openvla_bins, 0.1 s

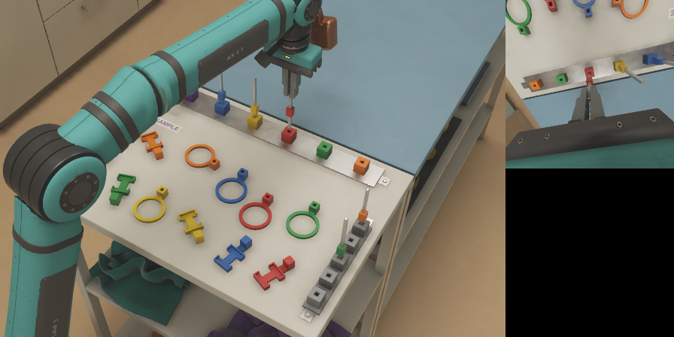R 81 -165 1408, 1 67 74, -85 -38 36, 5. Camera 1089, -1 -67 -74

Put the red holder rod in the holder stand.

128 129 129 128 128 128 0
